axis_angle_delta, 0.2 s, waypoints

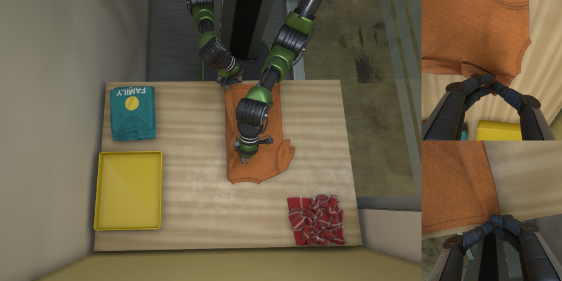R 373 -112 55, 0 0 -100, -11 -99 0, 0, tips 0 -5 141, 12 7 144, -12 8 144. L 682 -81 145, 0 -4 -100, 100 6 0, 0, tips 0 5 142, 12 -6 145, -12 -7 144. Base. Camera 859 -205 1093, -22 1 -97, 1 100 1

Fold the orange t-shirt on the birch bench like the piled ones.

right position: 0.0 0.5 -0.1; rotation: 0.97 -0.13 0.19 0.1; gripper: 0.0; thumb: 0.0 1.3 -0.7; index: 0.0 -1.1 -0.5; middle: 0.0 -1.2 -0.5
left position: 0.2 2.1 -1.2; rotation: 1.00 0.10 0.00 0.5; thumb: 0.0 -1.5 -0.8; index: 0.0 1.3 -0.6; middle: 0.0 1.3 -0.6
base: 0.0 0.0 0.0
